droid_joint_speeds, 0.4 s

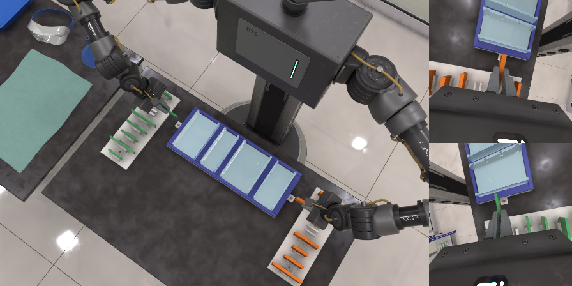R joints 82 62 -119 127 -43 -2 -122, 316 -263 101, -14 46 -88, 99 1 -15, 5. L joints 87 70 -123 123 -44 3 -133, 325 323 100, -9 -45 -89, -99 0 10, 9. Torso joints 871. Base. Camera 712 204 1454, -27 -18 -95, -57 82 1

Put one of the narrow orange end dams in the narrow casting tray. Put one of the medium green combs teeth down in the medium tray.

[-0.14, -0.62, 0.12, -0.12, 0.01, 0.18, 0.65, 1.00, -0.26, -0.39, 0.07, 0.34, 0.11, -0.28, 0.57, 1.00, 0.001, 0.000, 0.000, 0.000]
